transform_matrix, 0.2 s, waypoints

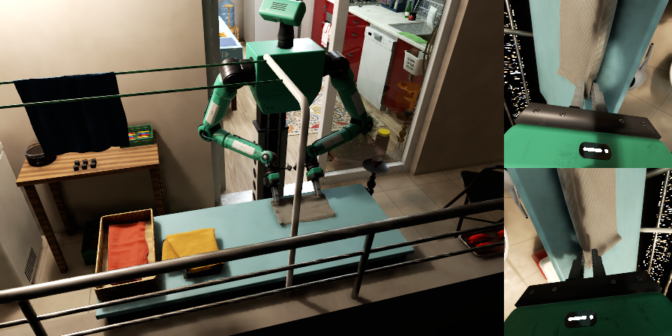R 347 -105 825, 73 0 -69, 69 -1 73, 15. L 350 110 824, 73 0 -68, -68 2 -73, 15. Base. Camera 1685 -582 2013, -79 21 -58, 25 97 1
right matrix: 0.009 0.686 0.727 0.347 1.000 -0.009 -0.004 -0.105 0.004 0.727 -0.686 0.825; gripper: 0.015
left matrix: -0.014 -0.682 0.731 0.350 -1.000 0.017 -0.004 0.110 -0.010 -0.731 -0.682 0.824; gripper: 0.015
base: 0.000 0.000 0.000

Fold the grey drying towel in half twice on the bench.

right matrix: 0.009 0.681 0.732 0.338 1.000 -0.010 -0.003 -0.105 0.005 0.732 -0.681 0.826; gripper: 0.018
left matrix: -0.014 -0.682 0.731 0.341 -1.000 0.017 -0.003 0.110 -0.011 -0.731 -0.682 0.825; gripper: 0.019
base: 0.000 0.000 -0.001
